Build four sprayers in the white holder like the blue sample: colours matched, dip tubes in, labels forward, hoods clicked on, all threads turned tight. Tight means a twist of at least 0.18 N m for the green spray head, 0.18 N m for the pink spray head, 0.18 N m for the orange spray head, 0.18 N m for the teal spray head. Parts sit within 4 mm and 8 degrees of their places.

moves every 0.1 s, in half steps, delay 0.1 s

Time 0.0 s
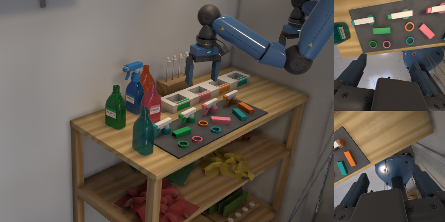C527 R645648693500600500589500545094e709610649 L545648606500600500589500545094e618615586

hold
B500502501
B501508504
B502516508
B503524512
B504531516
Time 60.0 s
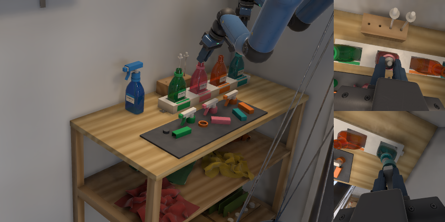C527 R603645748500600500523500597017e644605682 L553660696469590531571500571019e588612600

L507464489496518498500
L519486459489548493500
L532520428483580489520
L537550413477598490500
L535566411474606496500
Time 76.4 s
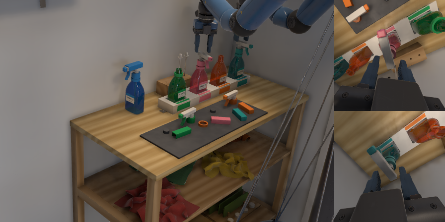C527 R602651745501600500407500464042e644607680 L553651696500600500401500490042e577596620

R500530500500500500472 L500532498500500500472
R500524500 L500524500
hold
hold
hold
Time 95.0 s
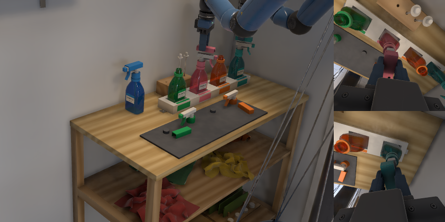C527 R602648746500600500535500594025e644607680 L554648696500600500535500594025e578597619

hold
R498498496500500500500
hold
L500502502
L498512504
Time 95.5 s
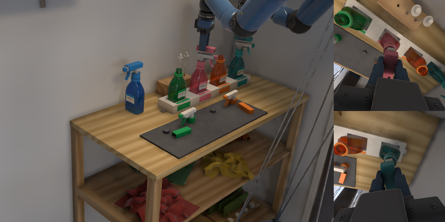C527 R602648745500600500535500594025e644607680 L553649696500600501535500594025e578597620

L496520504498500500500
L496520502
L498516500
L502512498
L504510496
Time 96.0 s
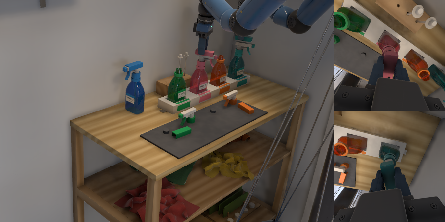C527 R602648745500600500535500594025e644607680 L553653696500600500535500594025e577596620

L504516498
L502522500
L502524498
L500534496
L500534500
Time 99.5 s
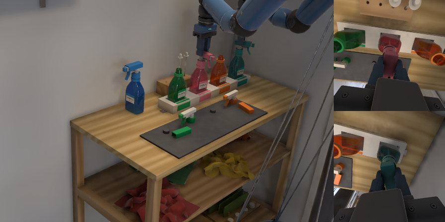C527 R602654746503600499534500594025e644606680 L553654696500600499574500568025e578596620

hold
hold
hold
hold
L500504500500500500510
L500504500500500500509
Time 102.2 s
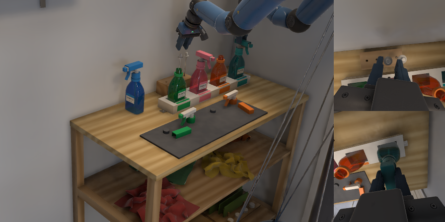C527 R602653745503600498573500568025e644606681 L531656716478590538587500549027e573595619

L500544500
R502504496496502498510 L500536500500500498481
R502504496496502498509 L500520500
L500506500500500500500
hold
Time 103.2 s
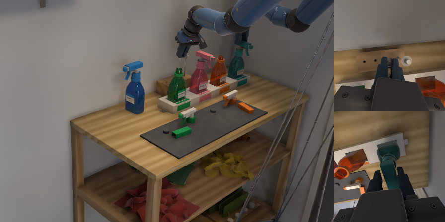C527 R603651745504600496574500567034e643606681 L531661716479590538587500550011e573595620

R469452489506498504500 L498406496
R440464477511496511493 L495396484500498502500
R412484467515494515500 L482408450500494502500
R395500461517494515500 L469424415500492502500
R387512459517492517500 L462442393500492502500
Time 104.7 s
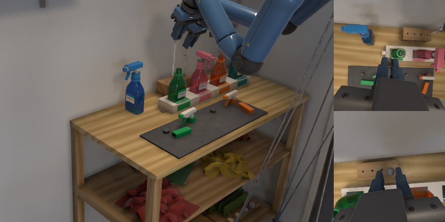C527 R538655722467590528564499577027e625605665 L521625654473590534578499562011e578617583

L502500502
R502500500
R502502498
R502518498
R502536498
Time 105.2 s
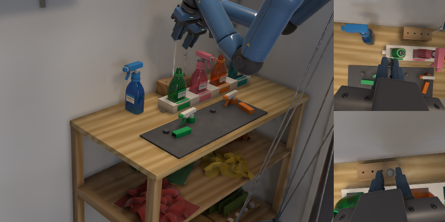C527 R538656723467590528564500577027e626605665 L522625655473590534578500562011e578617583

R502540500
R502534500500500500481
R502520500
hold
hold
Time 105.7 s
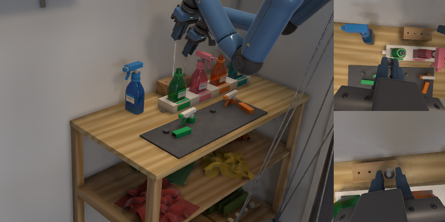C527 R539664723467590528564500577017e626605665 L522625655473590534578500562011e578617583

hold
hold
R500494500 L502496504
R500468500 L512482531500500502500
R500438500 L525472558
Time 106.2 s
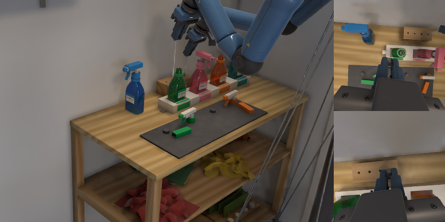C527 R538661723467590528564500577011e626605665 L522623657473590534578500562011e577616585

R502412500 L532478571
R510398501 L531490569
R536398499500500502500 L519498542
R565408495500502502500
R587418495 L502498498
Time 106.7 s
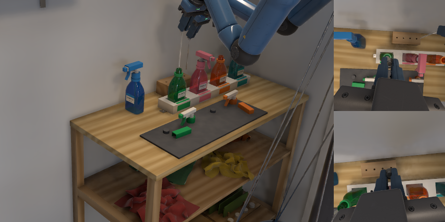C527 R546636722466590528564501576011e630607664 L528620671473590533578501562011e577613594

R597426494500502500500
R603436494500502500500
R605450496
R593472497498502498500
R572492498498502496500
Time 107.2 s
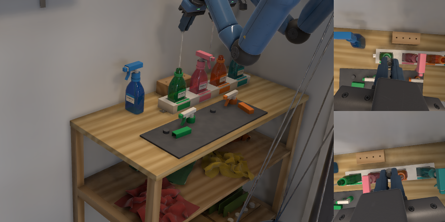C527 R573620721466590529566501576011e642614662 L528620671473590534578500562011e577613594

R540500499
hold
hold
hold
R500514500 L500514500
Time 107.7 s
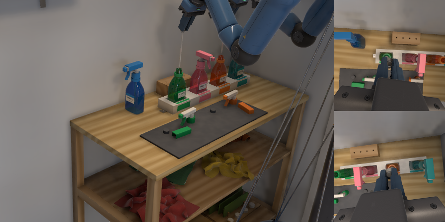C527 R577620721467590528566500575011e645615661 L528620670473590534578500562011e577613594

R500532500 L500532502
R500558498 L500558500
R500580498 L500580500502500500500
R500596500 L500596498
R500602500 L500602498
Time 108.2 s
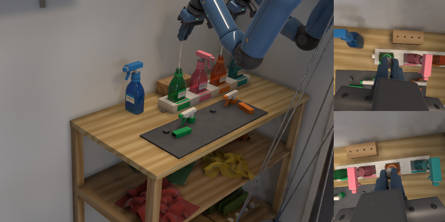C527 R577635721468590528566500575011e651618656 L528635671473590534578500562011e581617587

R502600500 L500600500
R502590500 L502590500
R502568500 L502568500
R500544498502500500509 L500544500500500500509
R500522498 L500522500
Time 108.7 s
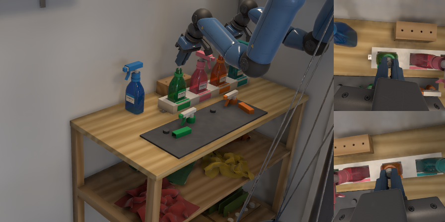C527 R577659721468590529566500575011e655620651 L528658671473590534578500562011e584619582

hold
hold
hold
hold
R500496500500502500500 L500496500
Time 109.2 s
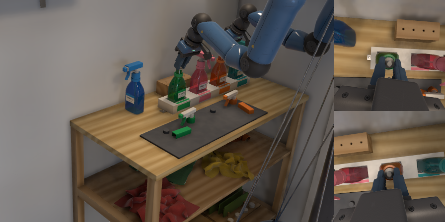C527 R577660721468590529566499575020e656620651 L528660671473590534578500562020e584619582

R502480500498504500500 L502478496500506498500
R504466494498510498500 L507466489496516498500
R514478473494534496500 L519486459488542495500
R524502448489560491520 L532518430483570493520
R530530430483580491500 L537550411477592492500
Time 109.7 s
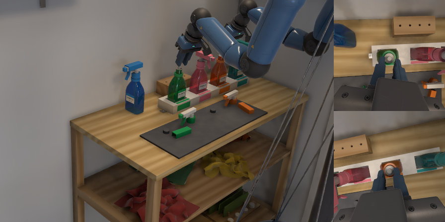C527 R580656717476592531579500561020e655620649 L531657665483593534591501543020e584620578

R532550424479592490500 L538570405472604496500
R530560424476596494500 L534580406470608502500
R526564428476596500500 L531582412471606508500
R526568428478596504500 L524572430477590510500
R524566430477594506500 L516556449483570511500
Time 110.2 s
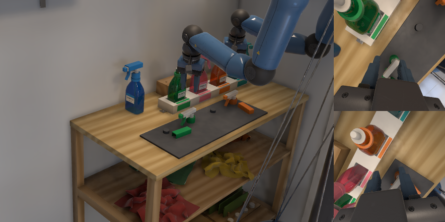C527 R588673694505598517595501470040e655621646 L541679638506599510583500444040e588621571

R517556441481582509500 L508530471491540507500
R510544457487562509500
R504524476494534505500
R500508494498512502500
L500500500498500500500
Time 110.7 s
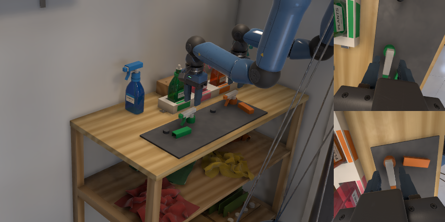C527 R591683685505600504571500430040e658621644 L542682635504600505572500430040e589622569

L500500500
R500498500
hold
R502498498
R502498498 L502498500
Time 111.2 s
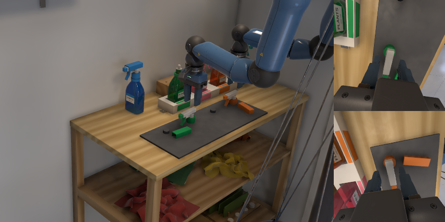C527 R591682685504600504571500430040e658621644 L542683635504600504572500430040e589622570

hold
hold
hold
R500522500 L500522498
R500544500 L500544498
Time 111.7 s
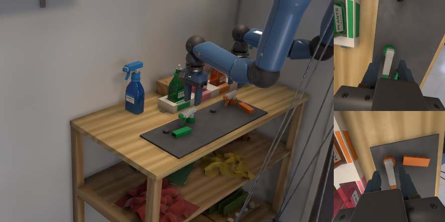C527 R591686684505600504571500430040e658621644 L542686635504600504572500430040e589622570

R500546502 L500546500500502502500
R500536502500498502469 L498536500502502502469
R500520500 L500522500
hold
hold
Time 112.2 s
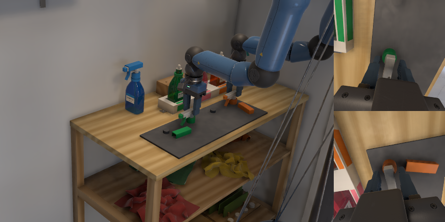C527 R591692685504600504572500430040e658621644 L542693635504600505571501430040e589622570

hold
hold
hold
hold
R500494500500498500500 L500494500500496500500
R500468502500484500500 L498468502498482500500
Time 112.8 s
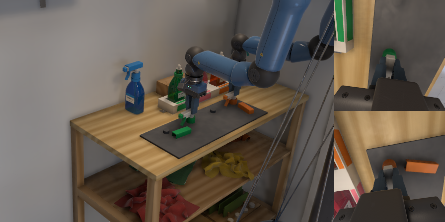C527 R591692685504600504572500431017e658621644 L542692635504600505571501430017e589622570

R497436508500464502500 L496438506498464500500
R490412523500434502500 L490416521498434500500
R483402539500408502500 L487408535498408500500
R478400550502394502500 L482408547498396500500
R475404558502392500500 L478414554496394500500
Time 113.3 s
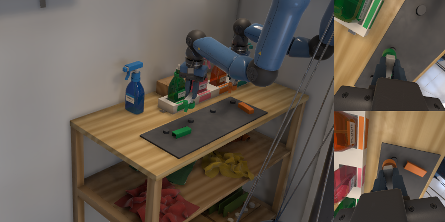C527 R588669692498600505600503491017e656620647 L539670641500600504600500491017e586620575

R473408562502392498500 L475416558496394498500
R471412566502392498500 L475418560498394498500
R472420574502394496500 L473424564498392498500
R475430580500394494500 L472428570498392498500
R479456581499402492500 L472446568498404498500
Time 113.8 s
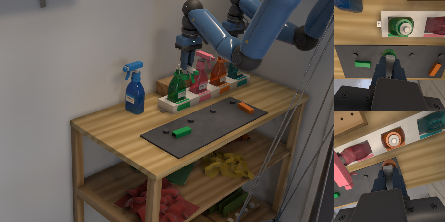C527 R581648709496600503568500574017e641613662 L532651657499600501568500573017e574612594

R484488573497418492500 L475470564500418498500
R492504550496448494500 L482488545500446498500
R498502520500478498500 L492494519502478500500
hold
hold
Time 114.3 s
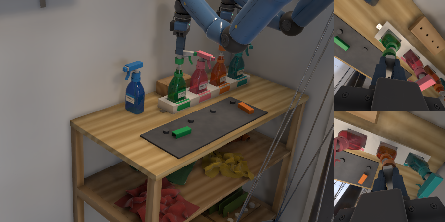C527 R578645723500600500522500598017e635607671 L528645669500600500523500597017e569606603

L502498494500500500500
hold
hold
R498504504
R498502502
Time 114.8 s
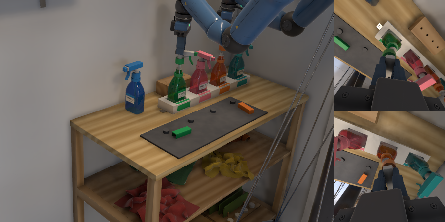C527 R578645723500600500522500597017e635607671 L528645669500600500523500597017e569606603

hold
hold
hold
R499514490 L501516508500498500500
R497528482 L503532516
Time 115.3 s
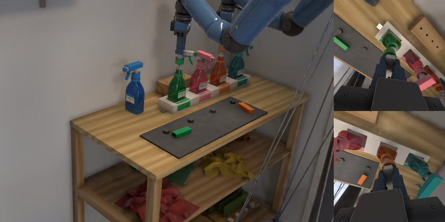C527 R578646722500600500522500597017e635608670 L528646669500600501522500598017e569606603

R499530486 L503532512
R500528496 L502526504
R500524500 L500524500
R502520498 L500522498
R502514498 L500516498
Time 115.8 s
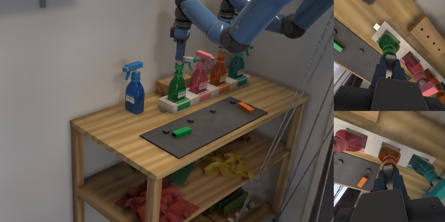C527 R577653720500600500522500597017e636609668 L528653671500600500522500598017e570606603

R500508500500502500500 L500508500500502500500
R500506500500512500500 L500504500500512500500
R500506500500530500500 L500504500500530500500
R500506500500566500500 L500504500500564500500
R500506500500598498500 L500504500500594500500
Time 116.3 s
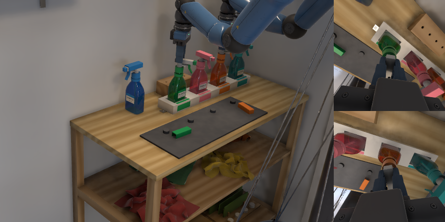C527 R577654720500600500539500592017e636609668 L528654671500600500538500593017e570606603

R500506500500612498500 L500504500500608500500
R500506500500614500500 L500504500500610500500
R502506500500616500500 L500504500500612500500
R502506500498616500500 L500504500500612500500
R500506500498616498500 L498504500500612500500
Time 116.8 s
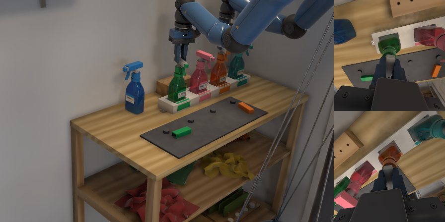C527 R577654721499600500600501502017e637609668 L528654671500600500600500507017e570606603

R500506498498616498500 L498504500500612500500
R500506498500616498500 L500504500500612500500
R502506498498616498500 L500504500500612502500
R502504498498614500500 L500504500500610502500
R502504498498616500500 L498504500500610500500
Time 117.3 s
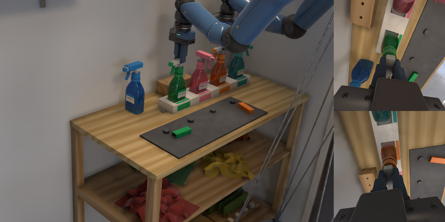C527 R577654721499600501558501419017e637609668 L529654671500600500564500423017e570606603

R500504498498616498500 L498504500500612500500
R500504498498612498500 L498504500500612500500
R500504498498600500500 L500504500500612502500
R500504498498582500500 L500504500500608502500
R500504498498548500500 L500504500500596500500
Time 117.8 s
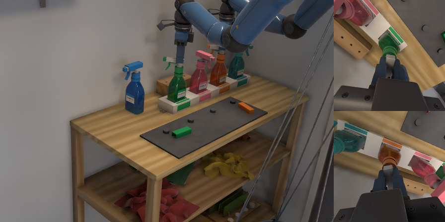C527 R577654721500600501463501407017e636609668 L528655671500600500467500406017e570606603

L498504500500578500500
L500502500500546500500
hold
L500502500
hold
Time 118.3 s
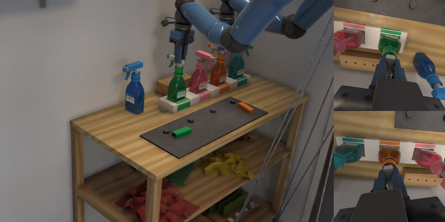C527 R577654721500600501451501413017e636609668 L528655671500600500428500431017e570606603

R500500500500500500500
hold
hold
hold
R500500500500500500512 L500504500500500500512
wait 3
R500498500500500500513 L500496498500500500513
